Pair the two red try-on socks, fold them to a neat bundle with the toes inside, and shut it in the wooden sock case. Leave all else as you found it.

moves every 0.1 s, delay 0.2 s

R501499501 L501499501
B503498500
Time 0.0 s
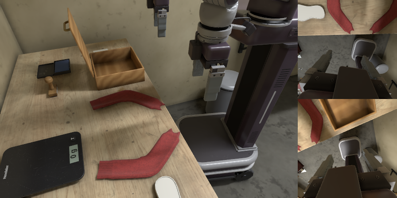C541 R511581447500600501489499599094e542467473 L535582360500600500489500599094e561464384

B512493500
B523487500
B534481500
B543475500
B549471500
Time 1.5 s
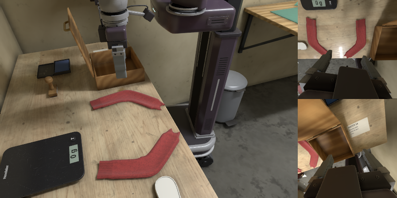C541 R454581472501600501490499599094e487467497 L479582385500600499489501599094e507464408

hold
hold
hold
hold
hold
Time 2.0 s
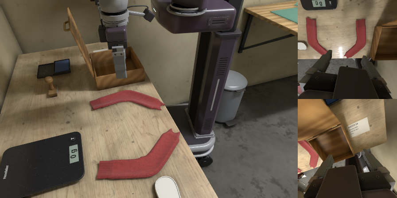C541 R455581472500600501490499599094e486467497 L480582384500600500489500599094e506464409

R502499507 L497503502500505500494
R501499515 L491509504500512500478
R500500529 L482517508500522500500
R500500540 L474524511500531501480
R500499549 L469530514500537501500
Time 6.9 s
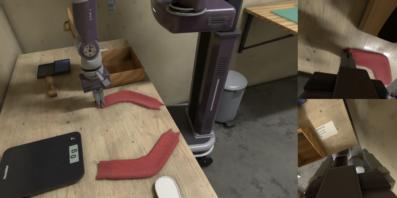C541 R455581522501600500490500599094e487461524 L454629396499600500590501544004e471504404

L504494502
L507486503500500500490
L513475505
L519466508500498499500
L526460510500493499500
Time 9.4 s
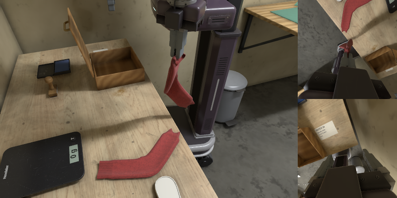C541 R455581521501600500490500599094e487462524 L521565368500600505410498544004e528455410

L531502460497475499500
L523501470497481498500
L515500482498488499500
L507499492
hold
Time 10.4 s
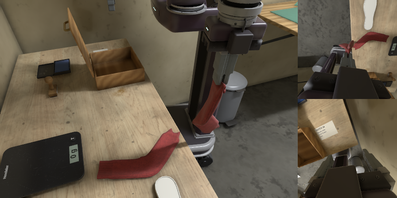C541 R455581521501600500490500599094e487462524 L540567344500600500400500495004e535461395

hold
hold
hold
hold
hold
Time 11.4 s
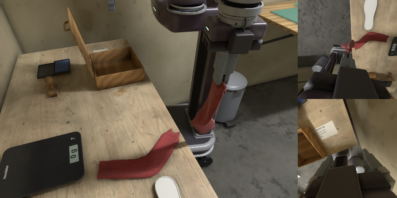C541 R455581521501600501490500599094e487462524 L540567344500600500400500495004e535461395

hold
hold
hold
hold
hold
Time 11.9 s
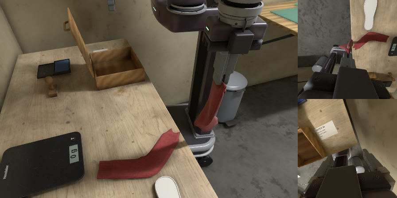C541 R455581521501600501490500599094e487462524 L540567344500600500400500495004e535461395

hold
hold
hold
hold
hold
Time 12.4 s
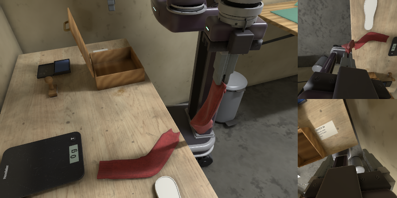C541 R455581521501600501490500599094e487462524 L540567344500600500400500495004e535461395

hold
hold
hold
hold
hold
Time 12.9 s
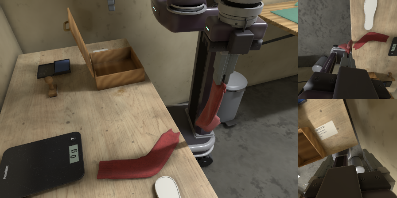C541 R455581521501600501490500599094e487462524 L540567344500600500400500495004e535461395

hold
hold
hold
hold
hold
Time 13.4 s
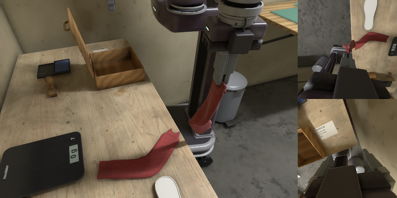C541 R455581521501600501490500599094e487462524 L540567344500600500400500495004e535461395

hold
hold
hold
hold
hold
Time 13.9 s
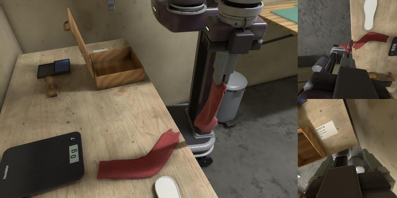C541 R455581521501600501490500599094e487462524 L540567344500600500400500495004e535461395

hold
hold
hold
hold
hold
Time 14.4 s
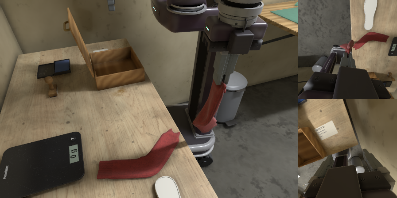C541 R455581521501600501490500599094e487462524 L540567344500600500400500495004e535461395

hold
hold
hold
hold
hold
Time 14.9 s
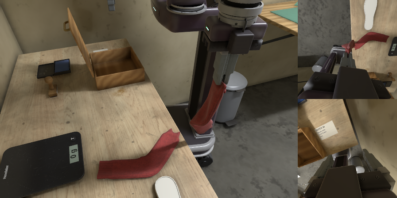C541 R455581521501600501490500599094e487462524 L540567344500600500400500495004e535461395

hold
hold
hold
L496501502
L491503504
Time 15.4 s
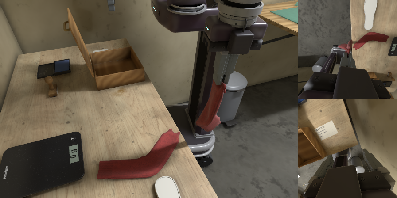C541 R455581521501600501490500599094e487462524 L540567344500600500400500495004e535461395

L483506506
L477509509500501500500
L473511510
L472512509
L472512508
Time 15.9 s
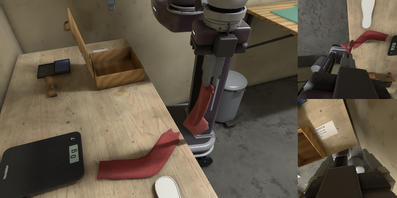C541 R455581521501600501490500599094e487461524 L533570347500600500400500495004e532461394

L472512506
L472513502
L474514498
L477517492
L480519486
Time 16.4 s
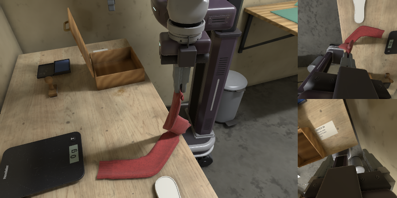C541 R455581521501600501490500599094e487461524 L517577349500600500400500496004e524464391

L484521482
L486522481
L487523480
L488524479
L486524481
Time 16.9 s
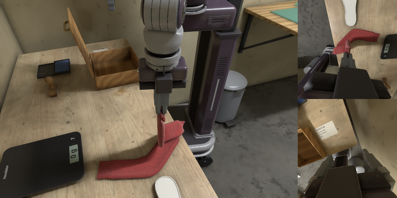C541 R455581521501600500490500599094e487461524 L508586343500600501400500496004e518474381

L484525484
L482525486
L481525488
L480525490
L478524492
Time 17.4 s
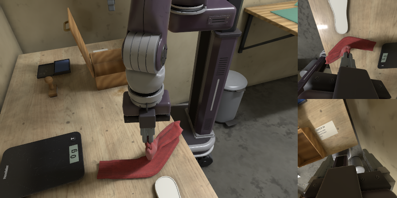C541 R455581521501600500490500599094e487461524 L499602332500600501400500496004e511488371

L476523495
L475522498
L476520500
L479519501
L486518501
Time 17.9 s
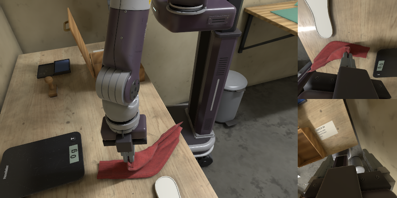C541 R455581521501600500490500599094e487461524 L486615328500600500400500496004e502502366

L493517501
L498514501
L500510501500500500512
L498505501
L494501501500500500524
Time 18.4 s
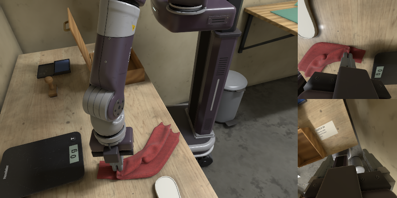C541 R455581521501600501490500599094e487461524 L479625328500600500400500496004e498512366

L492499501
L493498500
L496493500
L501485501
L509475503499496500500
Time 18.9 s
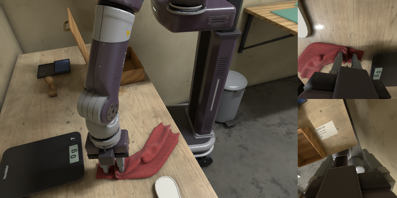C541 R455581521501600501490500599094e487462524 L476627328500600501400500496031e496514366

L519469505500490500505
L533475508500480500500
L546487511500470500503
L549494512500467500500
L545497511501471500500
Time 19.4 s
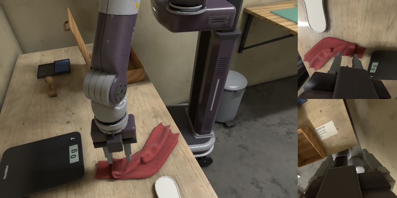C541 R455581521501600501490500599094e487461524 L483615330500600500402500480036e501502368

L533498508501479499500
L521498506500487499500
L510498503500494499500
hold
L501499501
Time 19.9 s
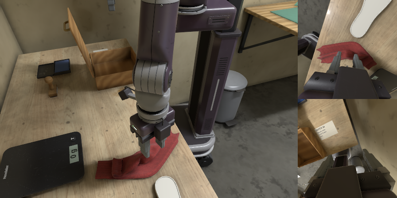C541 R455581521501600501490500599094e487462524 L503614335499600500421499439039e513495367

hold
hold
hold
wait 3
L494502499500507500493
L487506496500516500472
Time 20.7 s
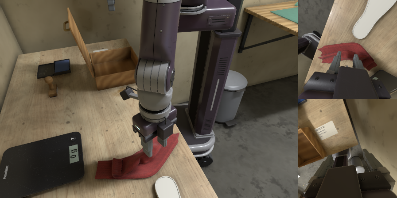C541 R455581521501600501490500599094e487462524 L504614335500600500422500438039e513495367

L477512492500527501500
L470516489500535501489
L471517490499532500500
L475515493499524500500
L480514497500514501500
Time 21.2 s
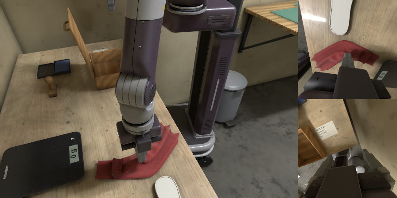C541 R455581521501600501490500599094e487461524 L493620330500600501403500476000e507502366

L484514498
L484509499
L482503500
L481500500
L480499500
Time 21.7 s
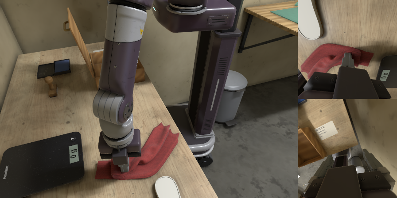C541 R455581521501600501490500599094e487461524 L482627328500600501400500493000e500512365

L481498500
L481499500
L481498499
L481497499
L484491500
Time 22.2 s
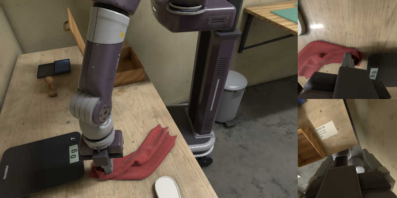C541 R455581521501600501490500599094e487461524 L472627328500600501400500493000e494516366

L488485501
L496475501
L506470505500498500510
L520475513500488500508
L533485522500476500508
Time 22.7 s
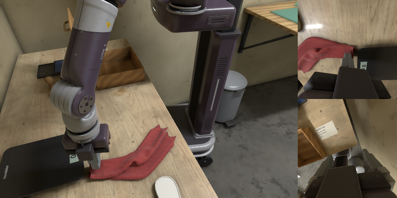C541 R455581521501600501490500599094e487461524 L466619328500600500400500493000e491513368

L543493528500468500500
L548497533500465499515
L551499535501464499500
L551499535501464499507
L548499533501466499500
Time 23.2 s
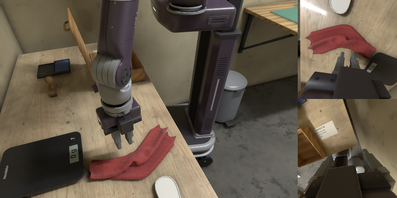C541 R455581521501600501490499599094e487462524 L485614341500600499416499445021e500497372

L543499529500470499500
L532500522500478499500
L520500514500486500500
L510499507
L503499503501498499503
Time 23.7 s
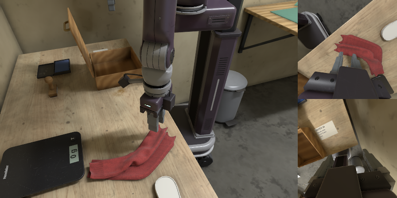C541 R455581521501600501490500599094e487462524 L506614355500600499455499411028e512489374

hold
L501500501500500500500
L501499501
hold
hold
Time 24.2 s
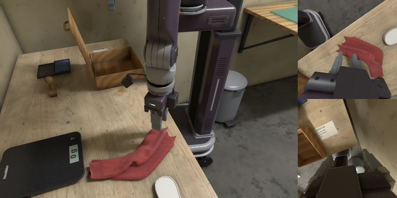C541 R455581521501600501490500599094e487462524 L508614357500600500458500409031e513489374

hold
L497503500500501500500
L494509498
L491516496500502500500
L489522495500503500500
L492523497
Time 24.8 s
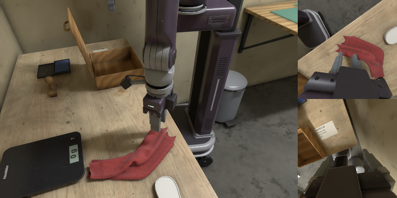C541 R455581521501600500490500599094e487462524 L506616356500600500458500409031e512491373

L497521500
L499515501
L500509501499500500491
L500503499
L499499497499500501490
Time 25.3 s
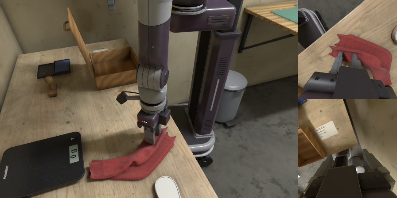C541 R455581521501600501490500599094e487461524 L503627354500600501455501411031e508502369

L498499497500500501500
L498500497500500500492
L499500497
L499499497500500500495
L498499497
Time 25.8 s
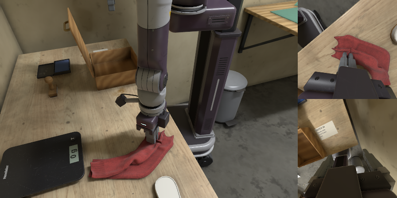C541 R455581521501600501490500599094e487462524 L502628353500600500455500411007e508503369

L498499497
hold
L500498499
L501493499
L502487499500501500500
